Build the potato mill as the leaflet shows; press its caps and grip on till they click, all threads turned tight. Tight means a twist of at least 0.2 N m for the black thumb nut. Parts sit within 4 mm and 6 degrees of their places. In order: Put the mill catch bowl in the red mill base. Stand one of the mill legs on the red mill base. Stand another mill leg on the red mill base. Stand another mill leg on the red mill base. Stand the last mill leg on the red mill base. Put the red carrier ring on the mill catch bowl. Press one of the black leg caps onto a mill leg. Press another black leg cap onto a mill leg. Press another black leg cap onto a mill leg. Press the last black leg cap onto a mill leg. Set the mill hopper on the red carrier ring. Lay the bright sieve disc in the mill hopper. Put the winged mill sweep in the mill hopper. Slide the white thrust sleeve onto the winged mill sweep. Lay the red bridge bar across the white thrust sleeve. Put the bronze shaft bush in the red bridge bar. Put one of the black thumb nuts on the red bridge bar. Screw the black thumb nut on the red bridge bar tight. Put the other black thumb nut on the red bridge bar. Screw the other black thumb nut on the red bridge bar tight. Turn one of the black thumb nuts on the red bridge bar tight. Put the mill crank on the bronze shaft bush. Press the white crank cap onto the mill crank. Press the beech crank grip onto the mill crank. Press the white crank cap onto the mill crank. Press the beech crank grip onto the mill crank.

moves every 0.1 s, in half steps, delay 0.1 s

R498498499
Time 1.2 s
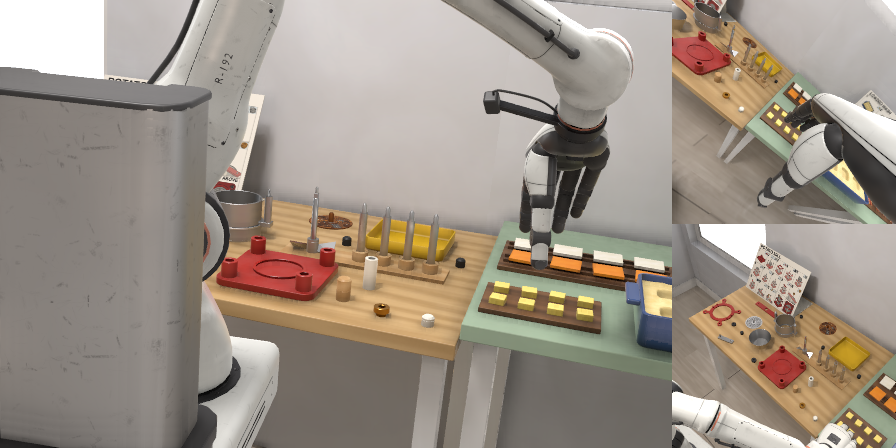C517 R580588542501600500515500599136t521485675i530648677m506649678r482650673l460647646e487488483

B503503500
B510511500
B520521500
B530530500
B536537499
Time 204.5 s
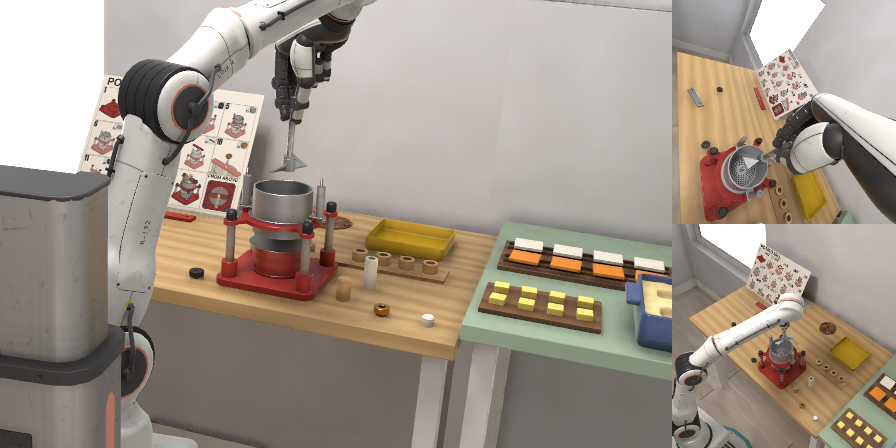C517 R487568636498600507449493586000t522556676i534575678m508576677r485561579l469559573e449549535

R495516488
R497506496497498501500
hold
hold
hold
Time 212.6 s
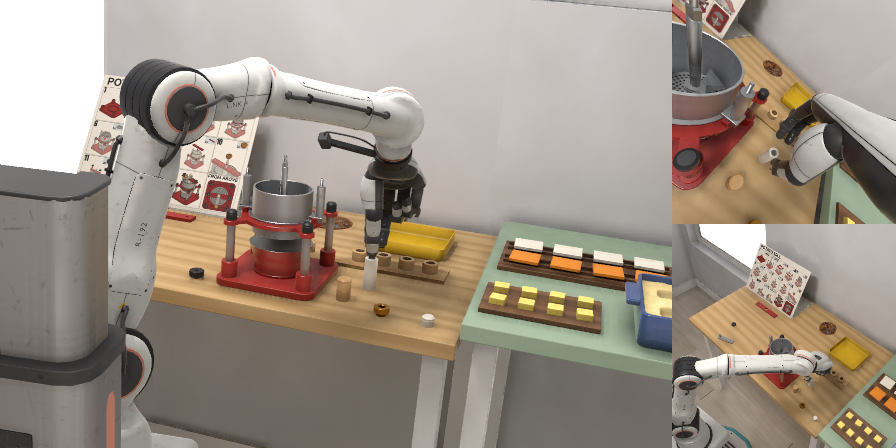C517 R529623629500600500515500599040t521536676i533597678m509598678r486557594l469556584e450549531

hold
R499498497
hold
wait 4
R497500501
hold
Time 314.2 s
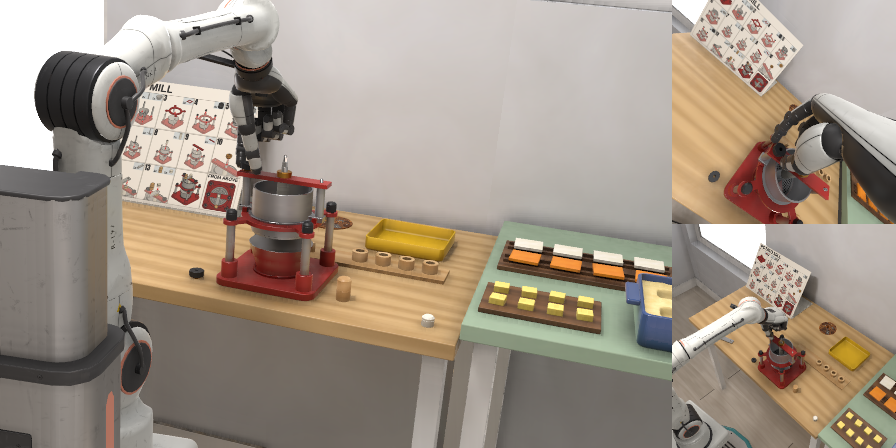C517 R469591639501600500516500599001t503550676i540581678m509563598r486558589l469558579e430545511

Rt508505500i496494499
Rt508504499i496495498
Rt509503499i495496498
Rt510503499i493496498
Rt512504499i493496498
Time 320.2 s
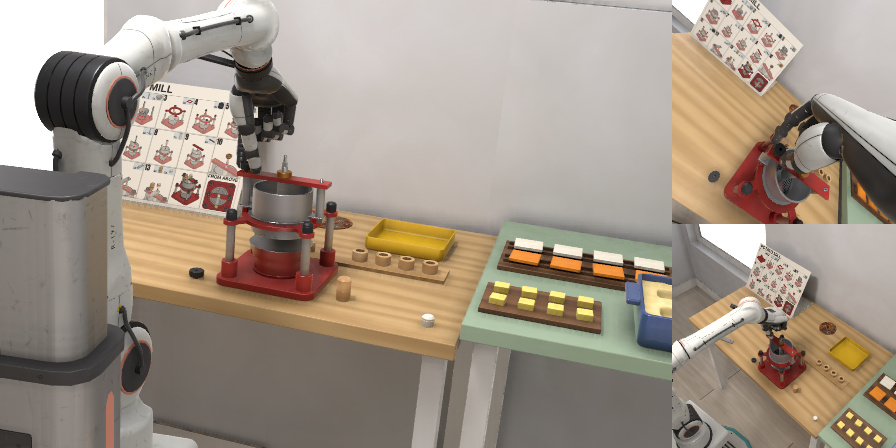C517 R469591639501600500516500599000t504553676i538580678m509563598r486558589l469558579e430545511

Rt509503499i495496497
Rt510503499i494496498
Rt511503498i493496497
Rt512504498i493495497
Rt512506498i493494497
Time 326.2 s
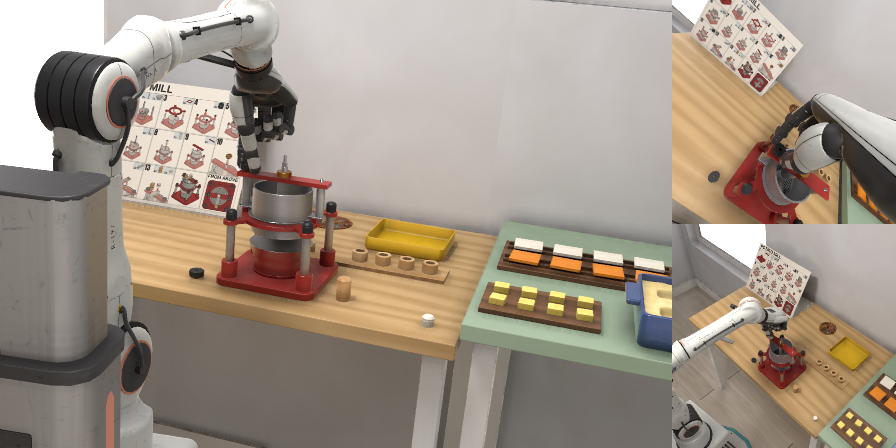C517 R469592639501600500516500599000t506551677i537581679m509563598r486558589l469558579e430545511

Rt511504498i493496497
Rt512504498i493495497
Rt512506497i493494497
Rt511507498i494493498
Rt509508498i495493498
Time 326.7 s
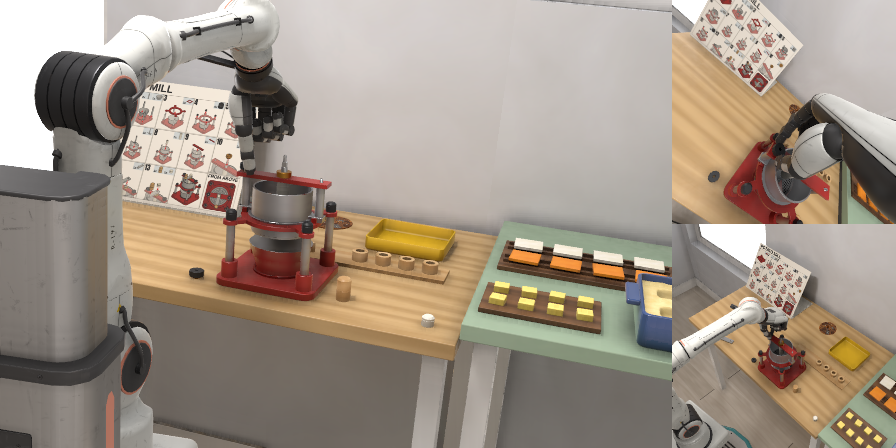C517 R469592639501600500516500599008t515545677i528586678m509563598r486558589l469558579e430545511

Rt504500500i497501500
Rt502497500i499504500
Rt501496500i500505500
Rt496498500i504503500
Rt489501500i511499500
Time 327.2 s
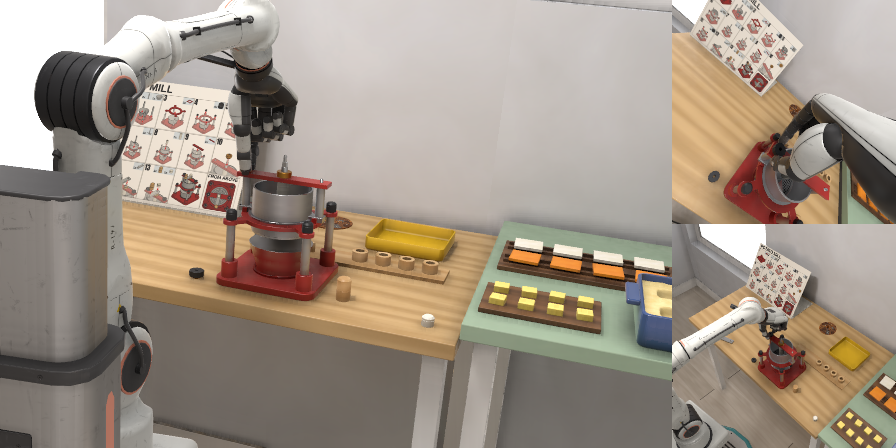C517 R469592639501600500516500599014t521541677i522590679m509563598r486558589l469558579e430545511

Rt484506500i516494500
Rt485509499i514492499
Rt493509499i507492499
Rt501509499i499492499
Rt507509499i495491498
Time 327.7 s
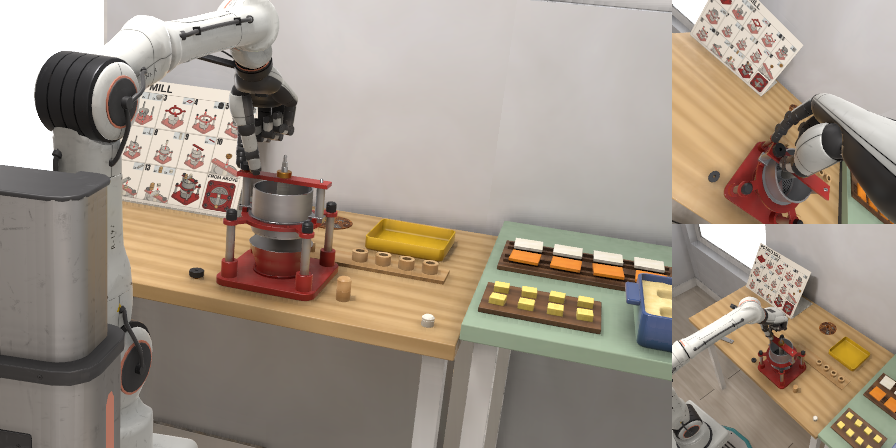C517 R469592639501600500516500599003t502548676i541583678m509563598r486558589l469558579e430545511

Rt508506500i494493499
hold
Rt508504500i496495498
Rt509504499i495495497
Rt511504498i494496497
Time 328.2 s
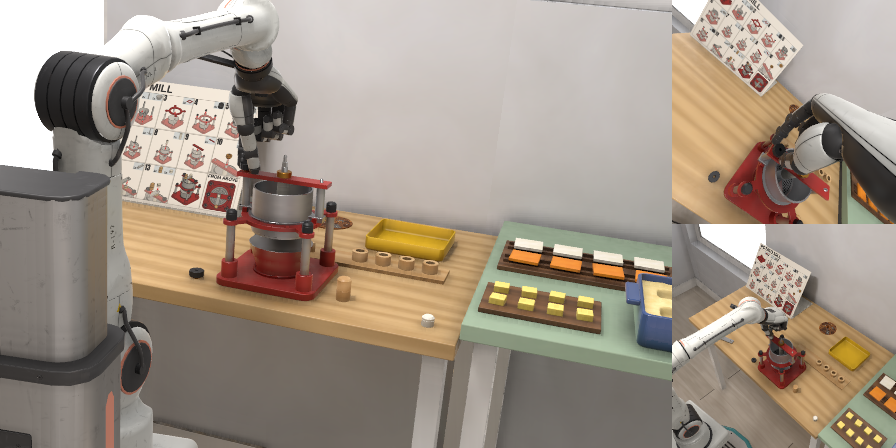C517 R469592639501600500516500599000t506551677i537581679m509563598r486558589l469558579e430545511

Rt512504498i493496497
Rt512505498i493495498
Rt511507498i493494498
Rt510508498i494493498
Rt506500500i496500500
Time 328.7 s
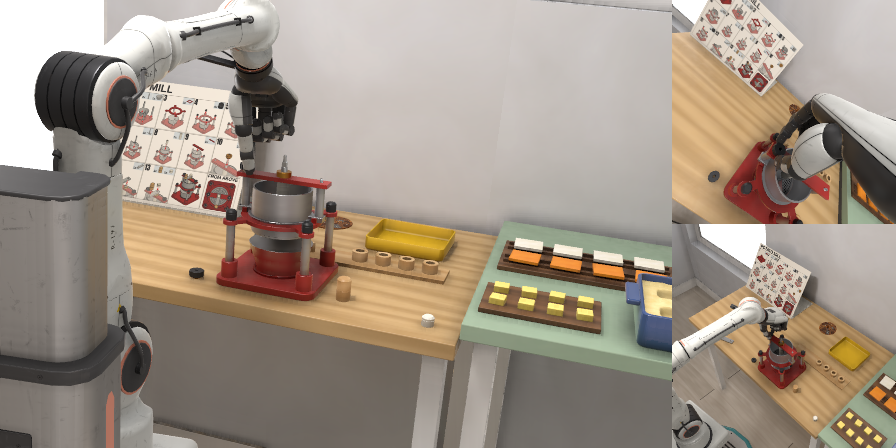C517 R469592639501600500516500599009t516545677i526586679m509563598r486558589l469558579e430545511

Rt503498500i498503500
Rt502496500i500505500
Rt499497499i502504499
Rt492500500i508501500
Rt485504500i514496500
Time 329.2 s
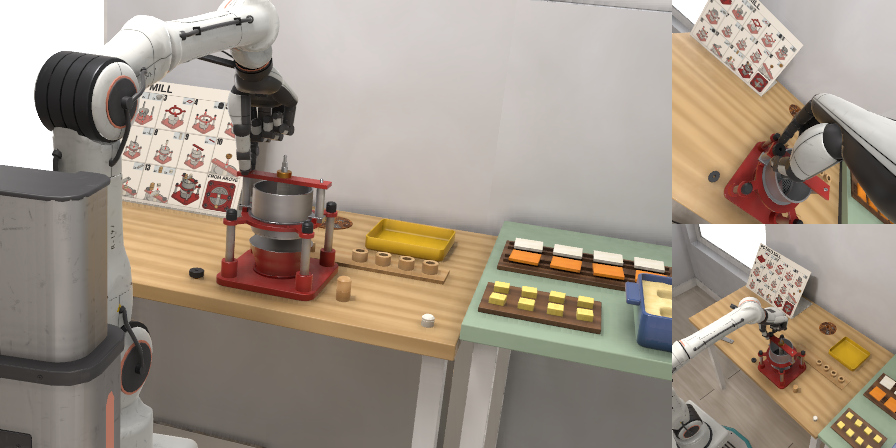C517 R469592639501600500516500599015t521541677i523591678m509563598r486558589l469558579e430545511

Rt483508500i515492500
Rt490509500i510491500
Rt498509499i502492499
Rt505510499i496491498
Rt507509499i494491498
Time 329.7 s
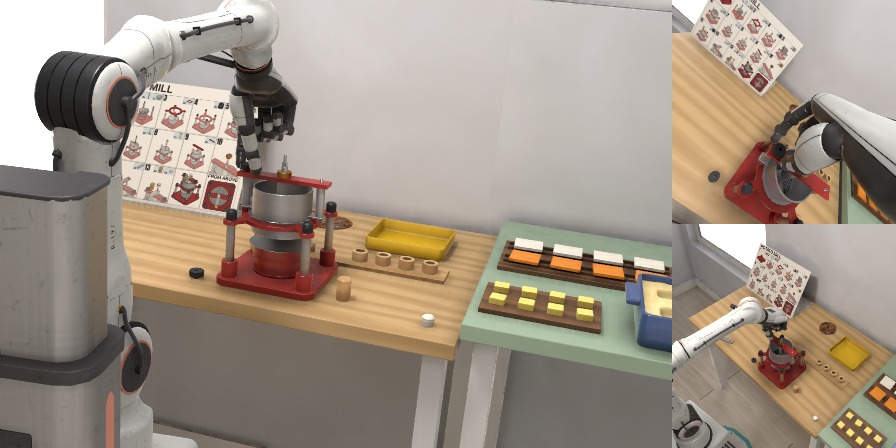C517 R469592639501600500516500599001t503550677i540581678m509563598r486558589l469558579e430545511

Rt508505500i496494499
Rt508504500i496495499
Rt509503499i495496497
Rt510503499i494496497
Rt511504498i493496497
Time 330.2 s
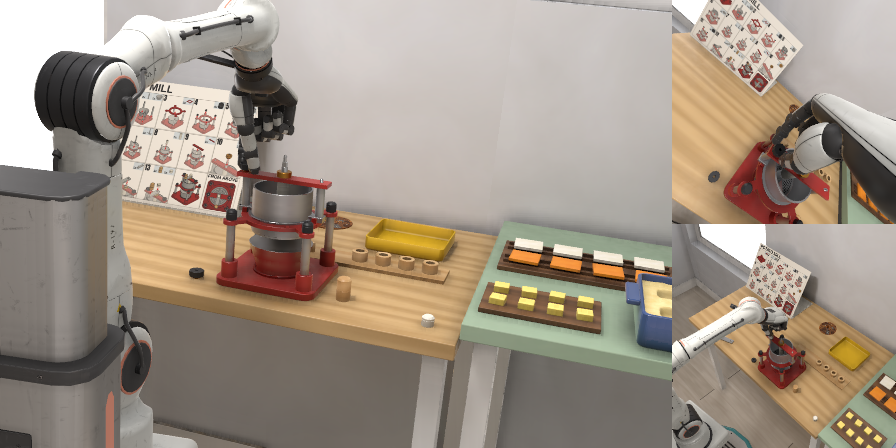C517 R469592639501600500516500599001t507550677i536581679m509563598r486558589l469558579e430545511

Rt512505498i493495498
Rt512506498i493494498
Rt511508498i494493498
Rt509509498
Rt505499500i498502500
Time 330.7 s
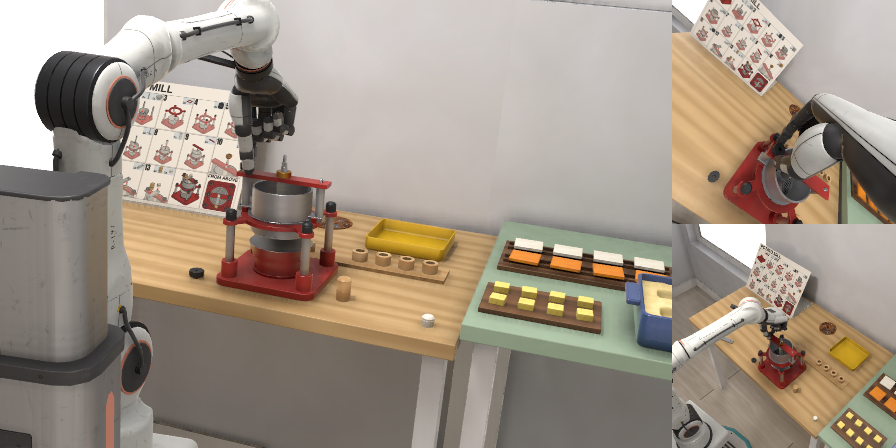C517 R469592639501600500516500599009t517545677i524586679m509563598r486558589l469558579e430545511

Rt503496500i499505500
Rt501496500i500505500
Rt495498500i506503500
Rt487502500i512498500
Rt484507500i516493500
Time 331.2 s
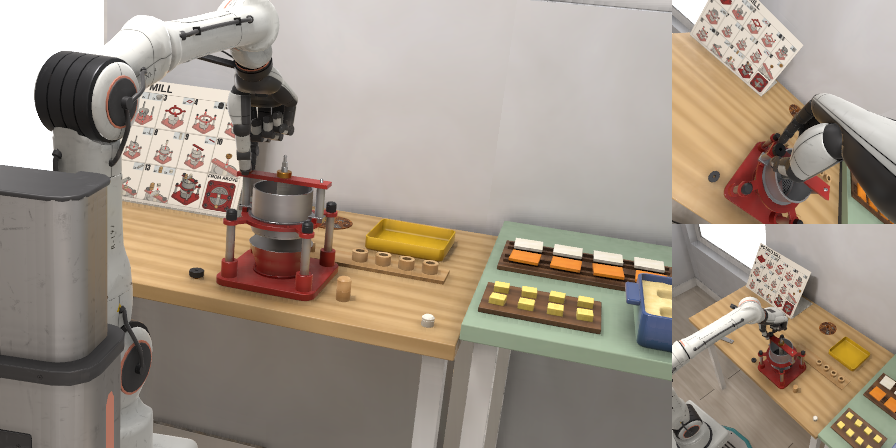C517 R469592639501600500516500599016t519540677i524591679m509563598r486558589l469558579e430545511

Rt486509499i513491499
Rt495509499i505492499
Rt503509499i498491498
Rt507509499i494491498
Rt508506500
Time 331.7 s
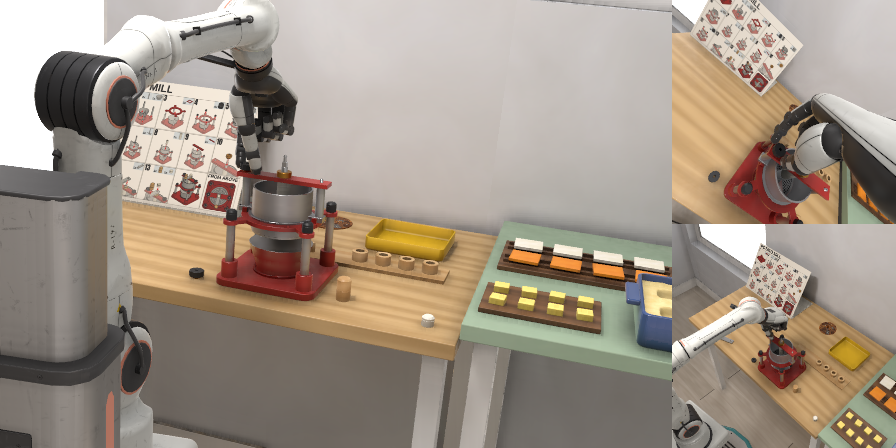C517 R469592639501600500516500599000t504551676i540580678m509563598r486558589l469558579e430545511

Rt508504500i496495499
Ri496495498
Rt509503499i494496498
Rt511503499i493496498
R501500498t513503498i493496497
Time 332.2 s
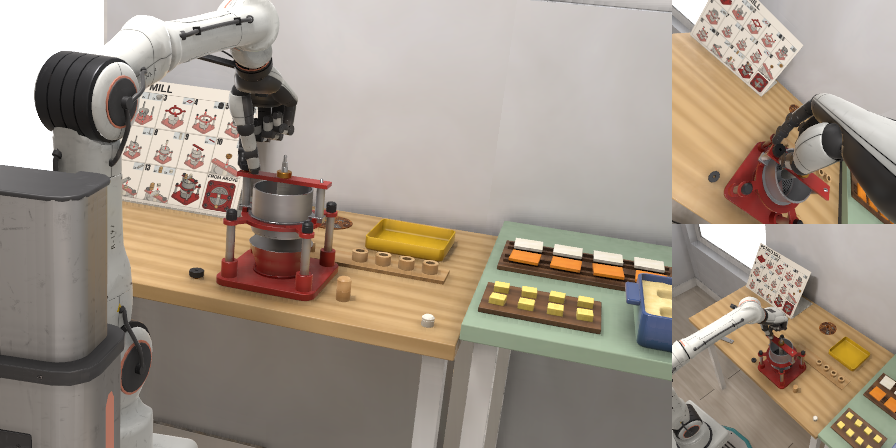C517 R469592639501600500516500599001t506550676i535581678m509563598r486558589l469558579e430545511

Rt514505498i493495497
Rt514506498i494494497
Rt512508498i494493498
Rt508508498i497493498
Rt506504499i499497499
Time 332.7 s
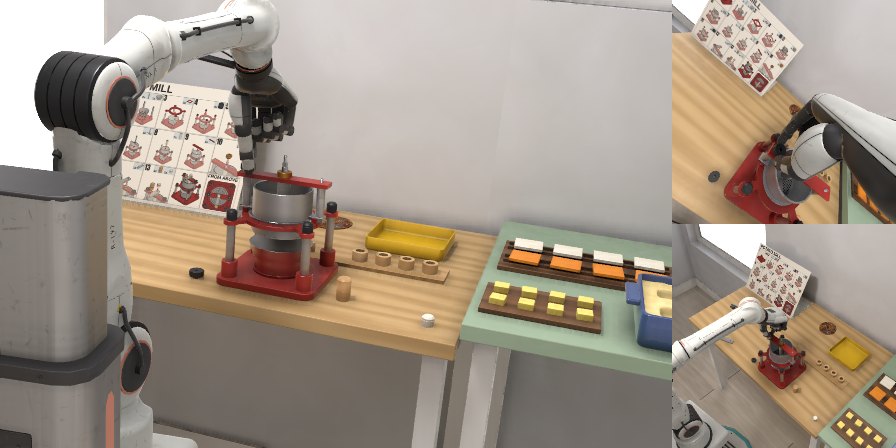C517 R469592639501600500515500599009t516544676i524586678m509563598r486558589l469558579e430545511

Rt505497500i500503500
Rt504496500i499505500
hold
Rt501498500
Ri500501500
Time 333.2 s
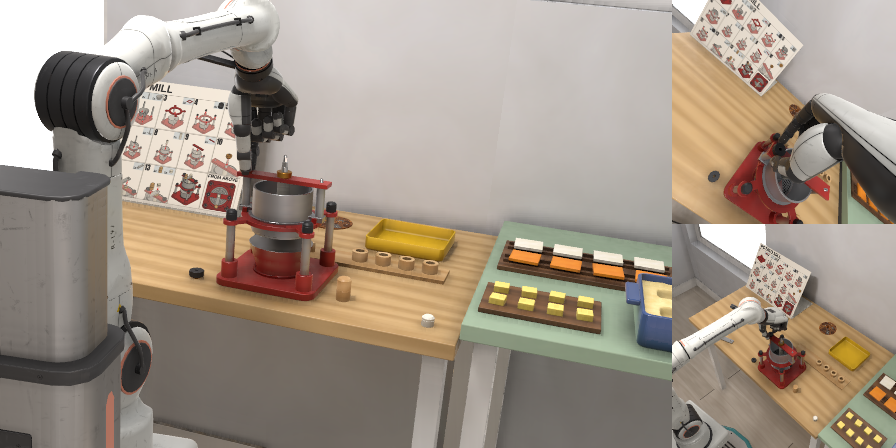C517 R469592639501600500516500599015t521541676i522591678m509563598r486558589l469558579e430545511

hold
Rm500500501
Ri499501500m499500503r500500503l500499502
Rt500500501l500500502
Rt500498501i499503500m500500503r500500503l500500502
R496480500500498500500t500496500i500505500m500500503r500500503l501500502
R488458500500496500500r500499502
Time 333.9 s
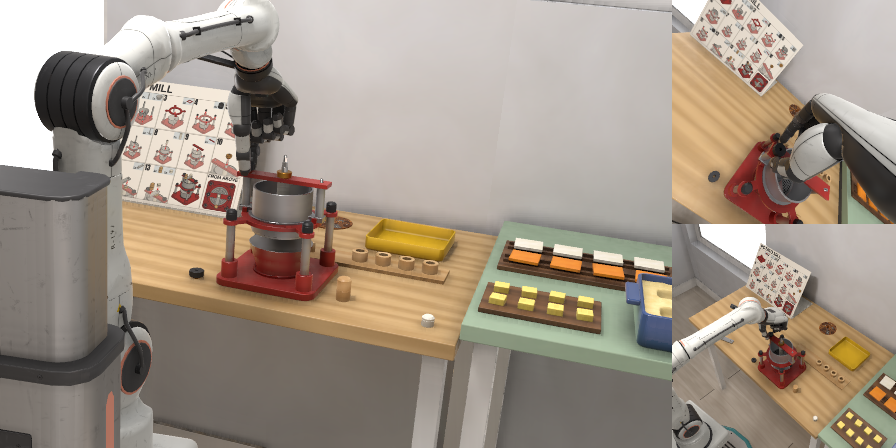C517 R469591639501600500516500599019t521539677i522594678m509563602r486558592l469558582e430545511

R461462497500486500500m500499502l501499501
R430488491500474500500l500499501
R419524481500468500500i499500500m500499502
R426554473499466502500l500499501
R439576469500464504500l501499501
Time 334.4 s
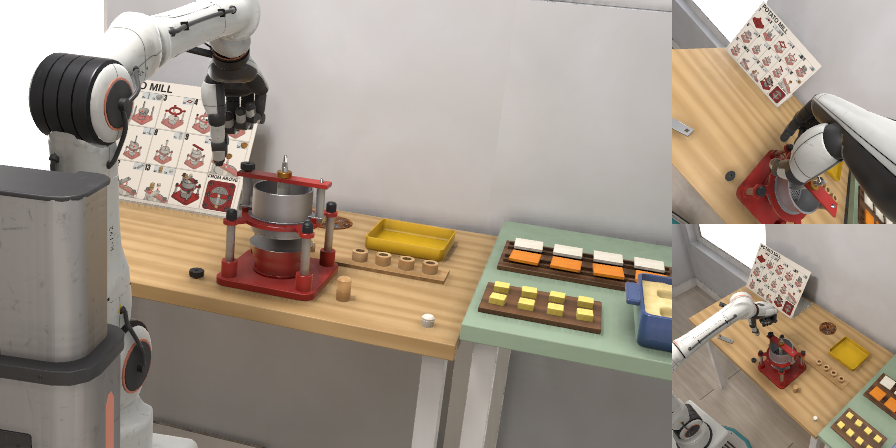C517 R454589636502600500495500600022t521536676i522597678m509562605r486557594l469556584e429546508

R456588469500464504500
R474596472501464503500
R486600476499466502500
R499600481499468502500
R509598484498468504500
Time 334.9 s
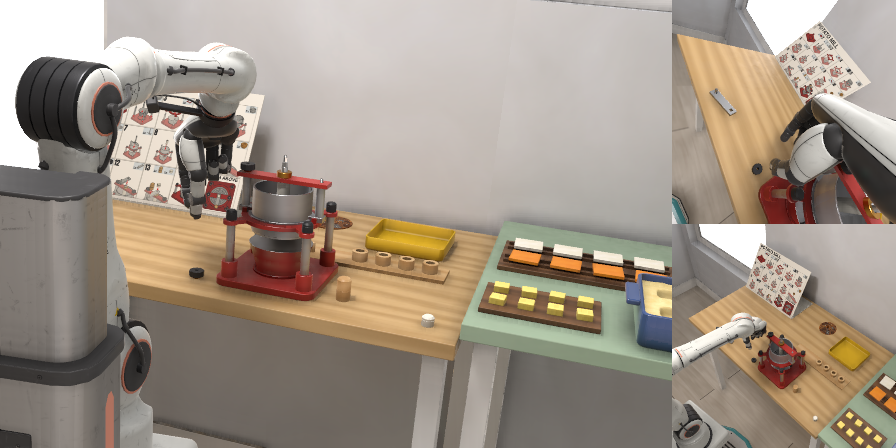C517 R445614630502600500463500593023t521536676i521597678m509562606r486557594l470555585e427546503

R516586488500470504500
R516572491499476502500
R515552494500482500500
R512536495500488500500
R508518498
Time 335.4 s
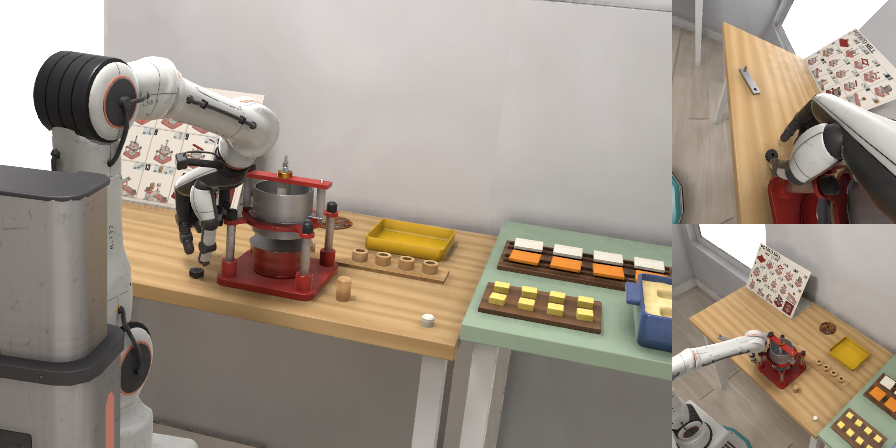C517 R448634627500600501442500581023t521536676i521597678m509562606r486557594l470555585e430545511

R503506499499498502500
hold
hold
R501498498
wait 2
R499506497501502498500
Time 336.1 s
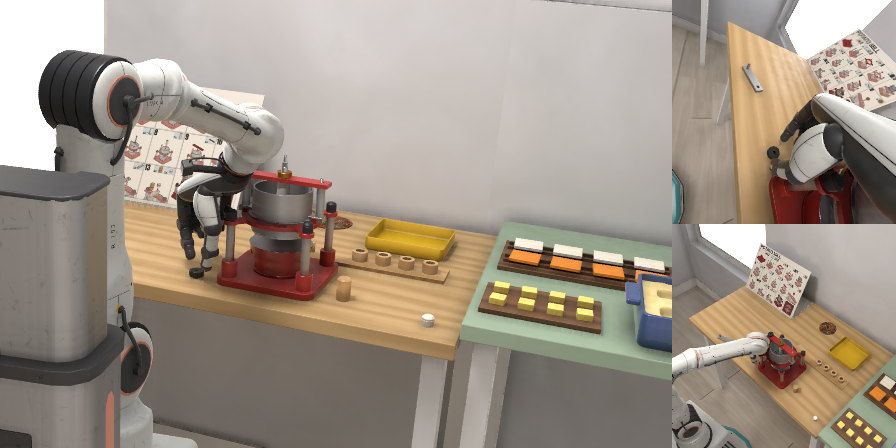C517 R449635627500600500440500580023t521536676i521597678m509562606r486557594l470555585e431545513

R500514496
R498518495
R499520497498500499500
R500518500
R500514500500500500500
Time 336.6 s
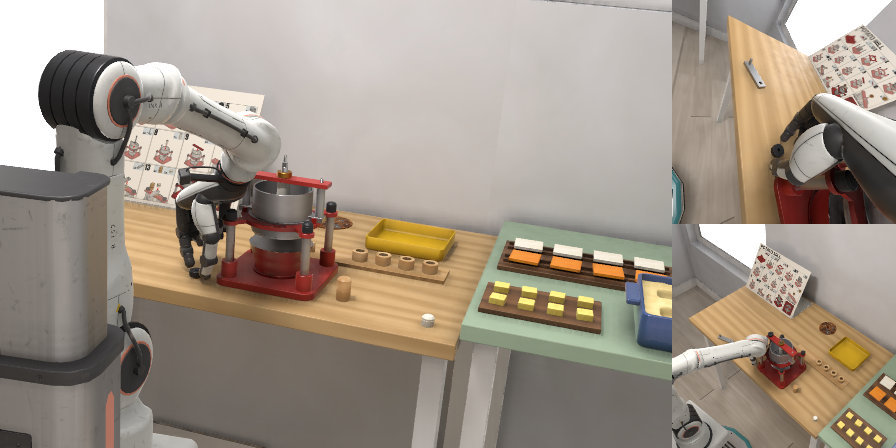C517 R448640627501600500441501581023t521536676i521597678m509562606r486557594l470555585e431545513

R501506498
hold
hold
Rt500502500i500496500
Rt500504500i500494500
Rt500504500i500493499
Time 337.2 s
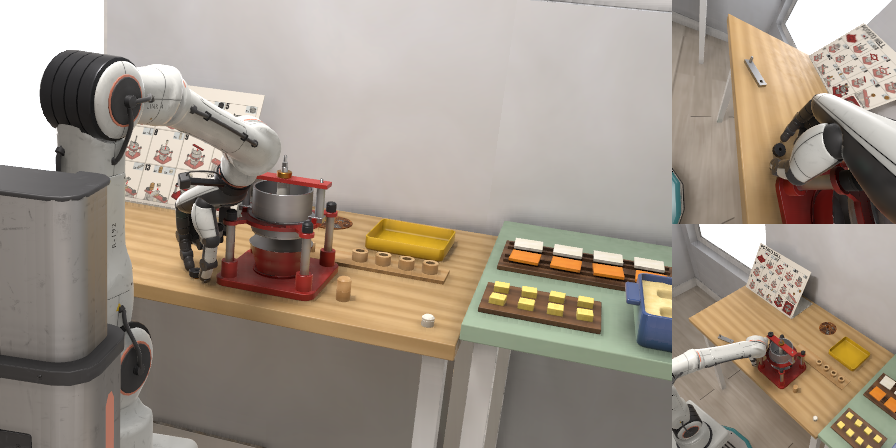C517 R448641627501600500441500581021t522537676i521597679m509562606r486557594l470555585e431545514

Rt500504500i501493499
Rt500503500i501494500
Rt499503500i500496500
Rt500504500i500495500
Rt500504500i500494500
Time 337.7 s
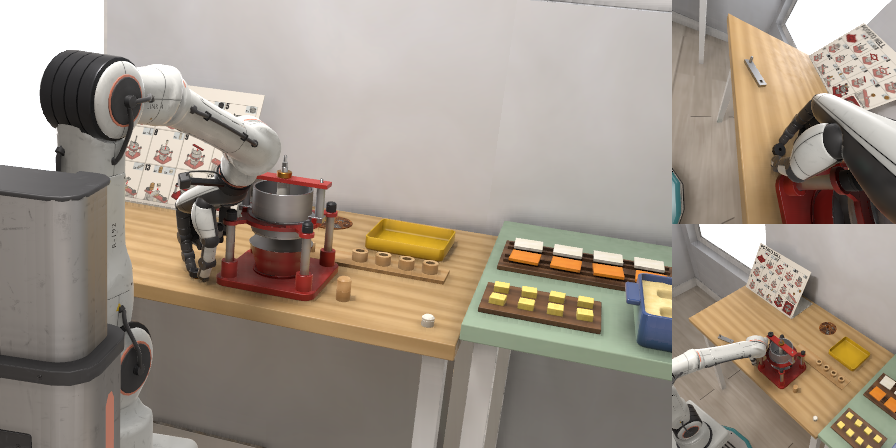C517 R448641627501600500441500581012t521542676i522589678m509562606r486557594l470555585e431545514

Rt500501499i500497499
Rt501504499i501494498m500500497r500501498l500500498
Rt501509498i502491497m500499495r500500496l501500496
Rt501510498m500499495r500500496
Rt501510497i501490497m500500495r500500496l501501496
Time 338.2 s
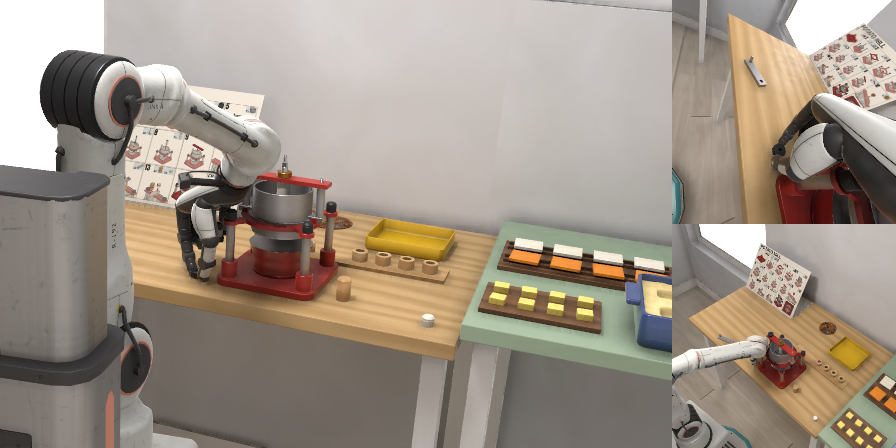C517 R449641627501600500441500581010t521543676i522587678m509562602r486557591l470556582e431545514

Rm500500495r500500496l501501496
Rt501510498m500500496r500500496
Rm500500496r500501496l500501497
Rm500500496r500501496l500501497
R500496500
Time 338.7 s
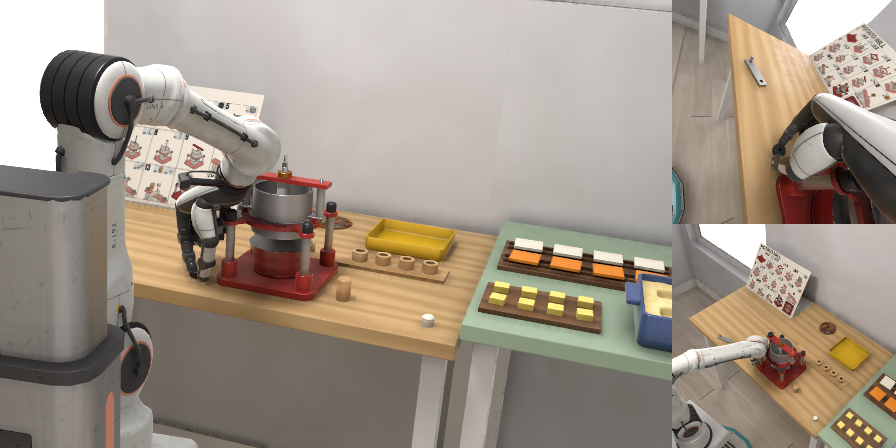C517 R448641627501600500441500581010t521543677i522586678m509562595r486557585l470557576e431545514

R490472501500504500500m500500496r499501497l500501497
R480442503500510500500
R477416505501516498500m500501497r499502498l500501498
R478402506500518500500
R490392506500520500500
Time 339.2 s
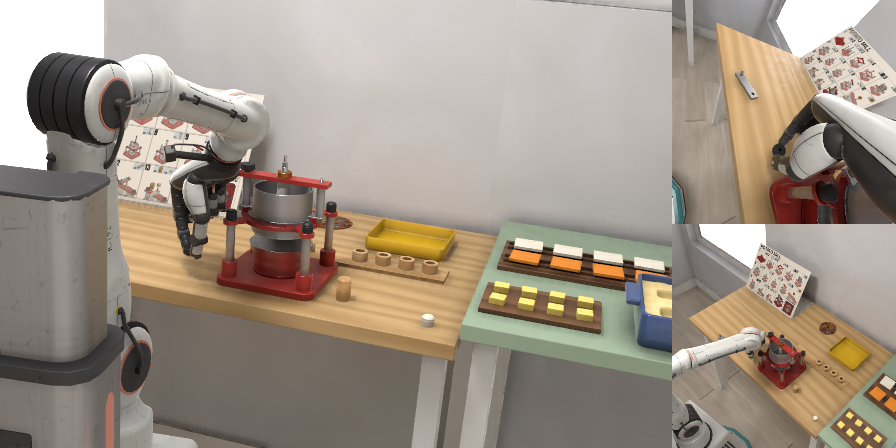C517 R444627628501600500449500586010t521543677i522586678m510563590r486559581l469559573e429546508

R508392507500522500500m500501499r500502498l500501500
R527392505500522500500
R541398504499522502500
R555406503500522500500
R567412502500522500500
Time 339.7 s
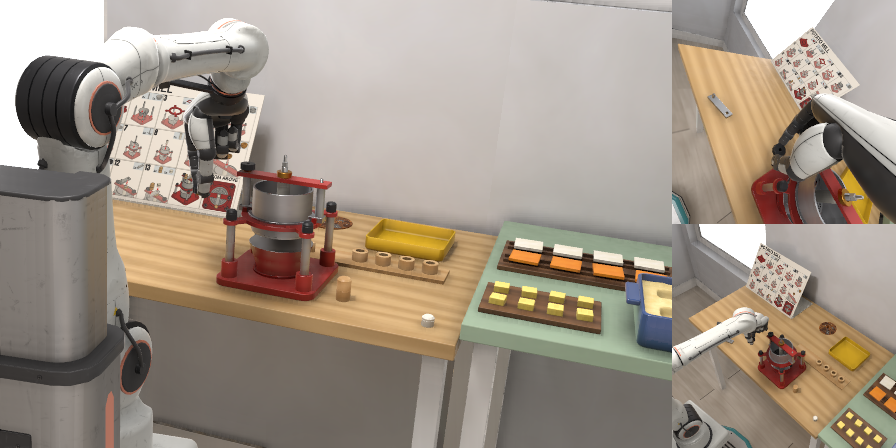C517 R450599629500600500468500595010t521543677i522586678m510564589r486561579l469560572e427546504

R577420501498520499500
R587430500498520499500
R594440499498522499500
R598448499498522499500
R606462499498522499500
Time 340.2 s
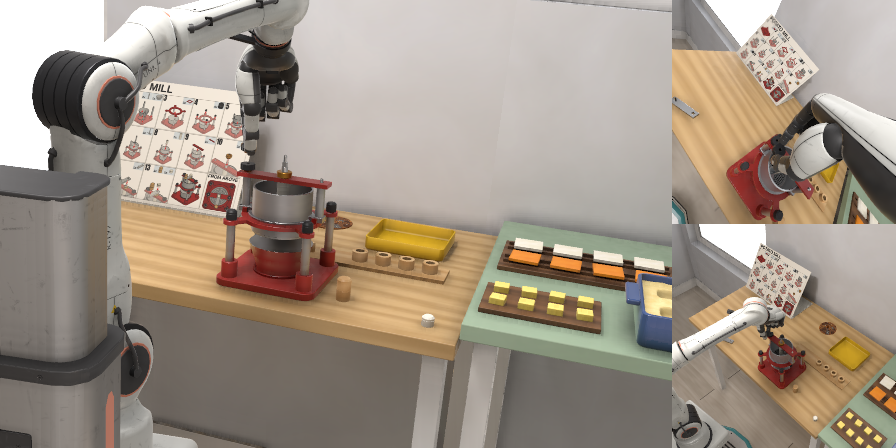C517 R472579629500600500488500599010t521543677i522586678m510564589r486561579l469560572e429545512

R608478498499522497500
R608502498499522497500
R597528498501520498500
R570550497501518498500
R543560496499516497500
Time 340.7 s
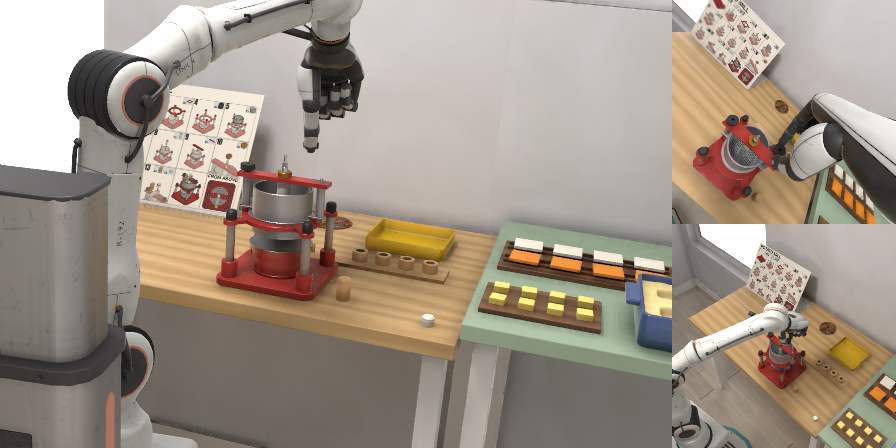C517 R499578629500600500508500600010t521543677i522586678m510564589r486561579l469560572e437546522

R520552497499510497500
R507538499501506498500
R501520498501504498500
hold
hold
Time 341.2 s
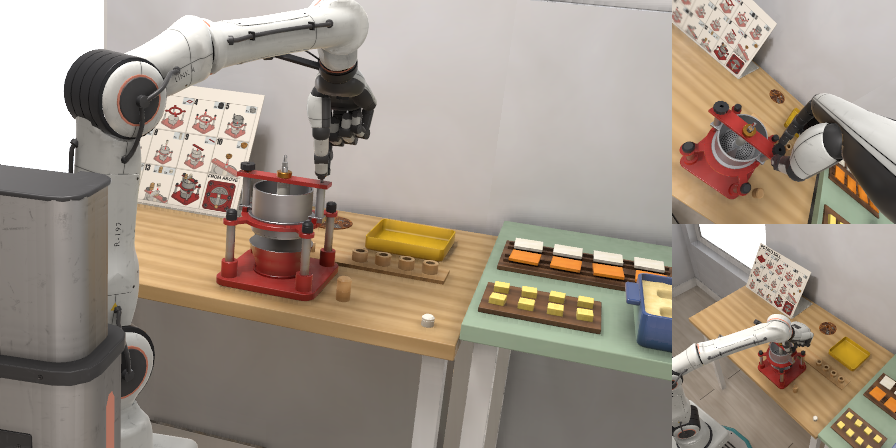C517 R503588629500600500516500599010t521543677i522586678m510564589r486561579l469560572e436546520

R500500500
hold
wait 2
R498504499
R498508499
R498510499
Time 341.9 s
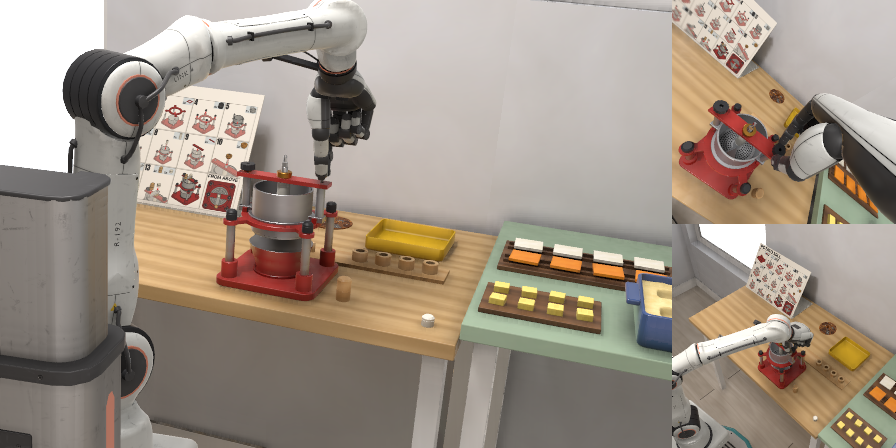C517 R503589629500600500515500599010t521543677i522586678m510564589r486561579l469560572e436546520

R500508500
R500504500
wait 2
Rt501503499i501497499m500500502r500499501l500500501
Rt500496500i500504500m500500503r500499503l500499502
Rt498495500i502504500m500499504r500499504l501499503
Rt492498500i508502500m500499504l501499503
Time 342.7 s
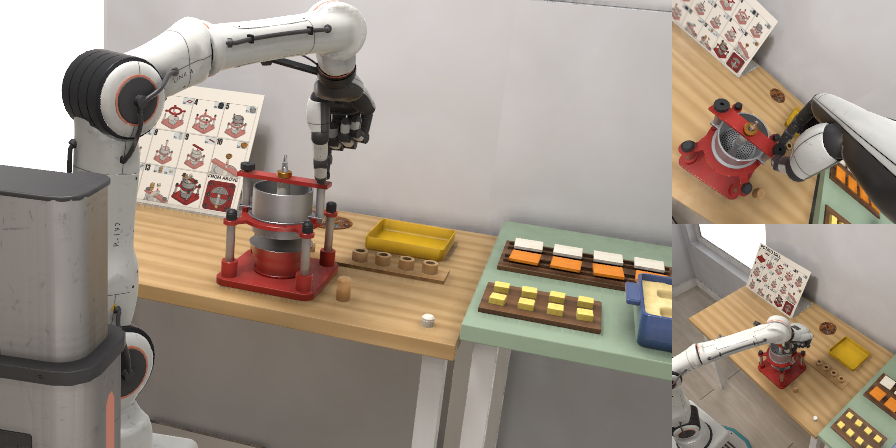C517 R503590629500600500515500599012t521542676i522588678m510564591r486560581l468559573e436546520

Rt485503500i514497500r500500503l501500503
Rt483508500i515493500m500500503
Rt489509500i510492500
Rt497509500i502492499r500499501l500499501
Rt505510499i497491498m500500501r500499501
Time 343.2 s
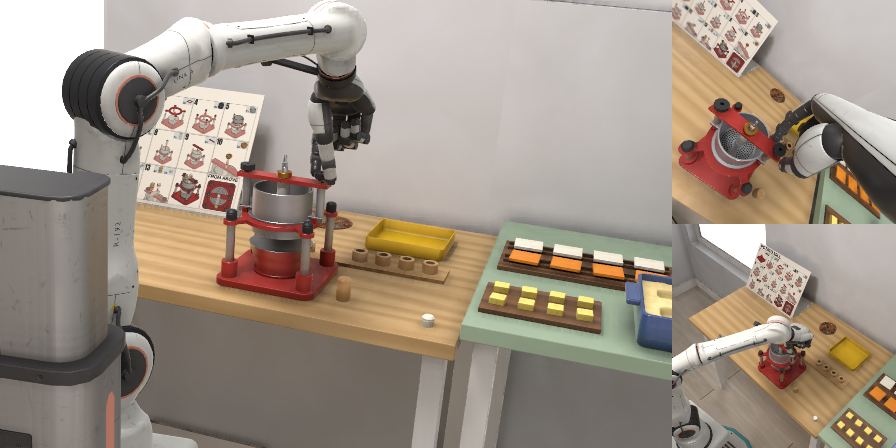C517 R503591629500600500515500599006t503546677i540584678m510563596r486560585l469559577e436546520

Rt508509499i495490498m500500501r500500501l501500501
Rt508505500i496494499r500500501l501500501
Rt507503500i495495498m500500501r500500501
Rt508503500i495496498l500500501
Rt510503499i494496498m500500501r500500501
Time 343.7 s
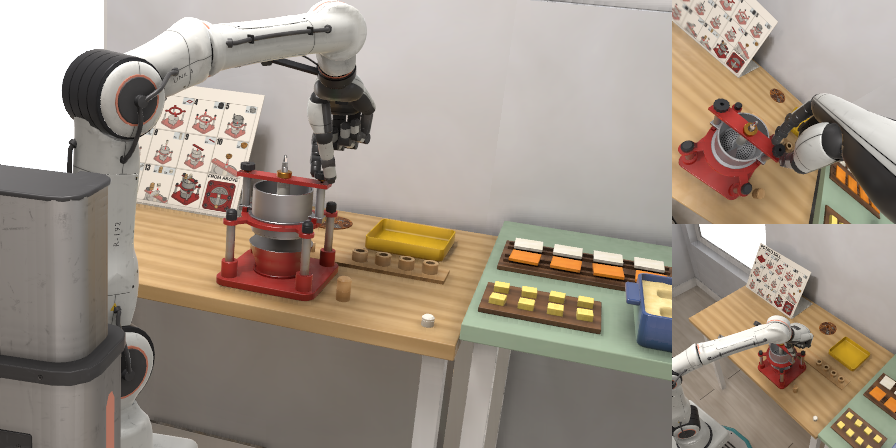C517 R503590629500600500515500599000t506551677i537580678m510563597r486559587l469558579e436546520

Rt511503498i493496497
Rt512504498i493495497
Rt512506498i493494497
Rt511507498i494493498
Rt509509498i496493498m500500501
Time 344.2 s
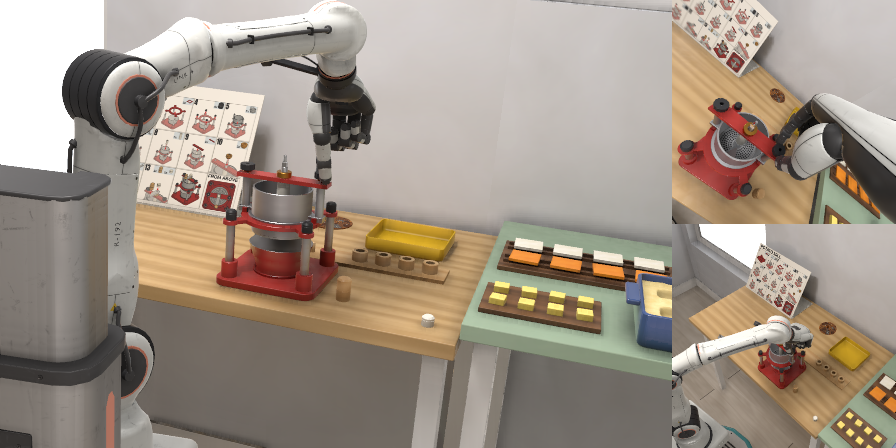C517 R503591629500600500515500599008t515544677i527585678m510563598r486559588l469558579e436546520

Rt504499500i497502500
Rt502496500i499504500
Rt501496500i501505500
Rt495498500i505503500
Rt488502500i512499500
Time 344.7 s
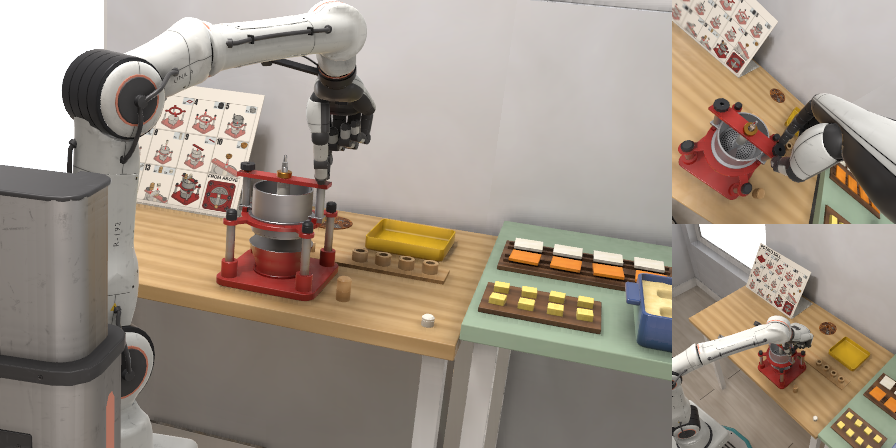C517 R503591629500600500515500599015t521540677i522589678m510563599r486559588l469558579e436546520

Rt483507500i515494500
Rt485509500i513491500
Rt494509499i506491499
Rt503509499i499491498
Rt508509499i495491498
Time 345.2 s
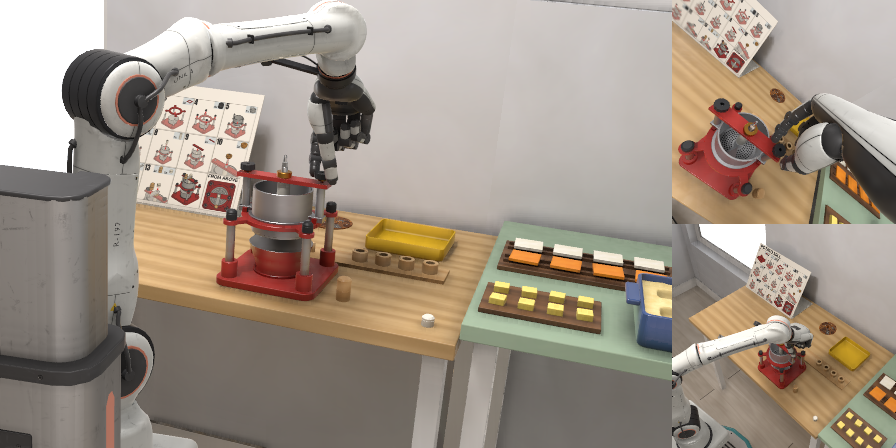C517 R503590629500600500515500599003t501548677i541582678m510563599r486559588l469558579e436546520

Rt508505500i495494499
Rt507504500
Rt508503500i495495498
Rt509503499i494496497
Rt511503498i493496497
